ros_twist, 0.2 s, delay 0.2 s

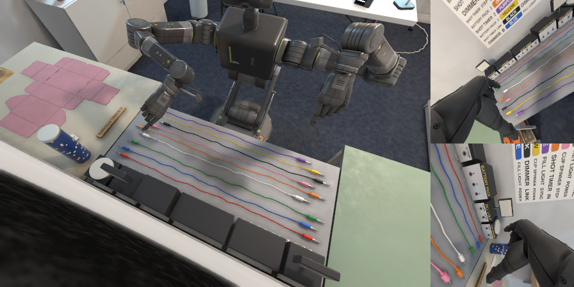R 614 -205 173, 25 -64 -72, 97 22 14, 72, tips 15 -12 123, 15 106 124, 6 44 74, -10 40 67, -21 39 60. L 415 359 272, 0 0 -100, -100 0 0, 72, tips 15 12 123, 15 -106 124, 6 -44 74, -10 -40 67, -21 -39 60. Base. Camera 916 246 789, -43 -24 -87, -43 90 -3

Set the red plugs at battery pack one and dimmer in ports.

right_twist: {linear: {x: -0.047, y: -0.035, z: -0.047}, angular: {x: 0.00, y: 0.20, z: -0.25}}
right_gripper: {position: 0.072}
right_thumb: {thumb_x: 0.000, thumb_y: 0.000, thumb_z: 0.000}
right_index: {index_x: 0.000, index_y: 0.000, index_z: 0.000}
right_middle: {middle_x: 0.000, middle_y: 0.000, middle_z: 0.000}
right_ring: {ring_x: 0.000, ring_y: 0.000, ring_z: 0.000}
right_little: {little_x: 0.000, little_y: 0.000, little_z: 0.000}
left_twist: {linear: {x: 0.000, y: 0.000, z: 0.000}, angular: {x: 0.00, y: 0.00, z: 0.00}}
left_gripper: {position: 0.072}
left_thumb: {thumb_x: 0.000, thumb_y: 0.000, thumb_z: 0.000}
left_index: {index_x: 0.000, index_y: 0.000, index_z: 0.000}
left_middle: {middle_x: 0.000, middle_y: 0.000, middle_z: 0.000}
left_ring: {ring_x: 0.000, ring_y: 0.000, ring_z: 0.000}
left_little: {little_x: 0.000, little_y: 0.000, little_z: 0.000}
cmd_vel: {linear: {x: 0.000, y: 0.000}, angular: {z: 0.00}}
